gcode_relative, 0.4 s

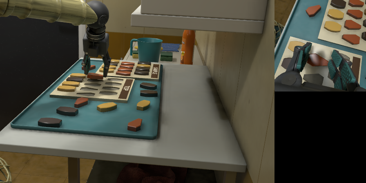R 694 21 56, -13 44 -89, 99 14 -7, 57. Camera 1108 -1147 390, -20 93 -32, 97 23 5

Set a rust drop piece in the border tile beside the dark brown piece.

G91 G1 X0.2 Y-3.4 Z-4.4 A-0.3 B3.3 C0.0 S48.7
